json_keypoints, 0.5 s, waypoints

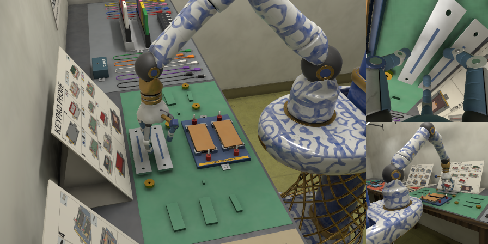R 553 -16 42, -1 0 -100, 100 -1 -1, 67, tips 0 -41 147, 35 21 146, -36 21 147. Base. Camera 662 822 768, -18 -77 -62, -97 23 -1
{"arm": {"points": [554.2, -15.8, 162.2, 509.6, -16.0, 42.6, 596.2, -16.5, 41.7], "thumb": [0.0, -41.4, 146.8], "index": [35.5, 20.5, 146.4], "middle": [-35.8, 20.8, 146.8]}, "base": [0.0, 0.0, 0.000]}

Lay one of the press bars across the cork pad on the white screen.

{"arm": {"points": [552.9, -15.6, 141.0, 508.5, -15.7, 21.4, 595.3, -16.2, 20.7], "thumb": [0.0, -41.7, 146.8], "index": [35.6, 20.5, 146.3], "middle": [-35.1, 20.3, 146.2]}, "base": [0.0, 0.1, 0.000]}
